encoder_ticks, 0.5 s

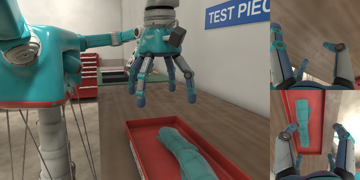R joints 116 95 -114 97 -69 84 56, 419 -493 171, -1 -1 -100, -78 62 0, 120, tips 0 -67 123, 66 0 123, 0 66 123, -66 0 124. L joints 85 55 -67 102 -84 94 66, 463 194 120, 0 0 -100, 100 2 0, 60, tips 0 37 123, 96 0 109, 0 -37 123, -96 0 108. Torso joints 410. Base. Camera 346 -861 267, 6 97 -23, 100 -7 -3
3368,3134,751,3154,1260,3003,2686,120,0,-67,123,66,0,123,0,66,123,-66,0,124,3012,2670,1286,3204,1089,3115,2796,60,0,37,123,96,0,109,0,-37,123,-96,0,108,410,0,0,2048

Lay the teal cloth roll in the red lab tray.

done
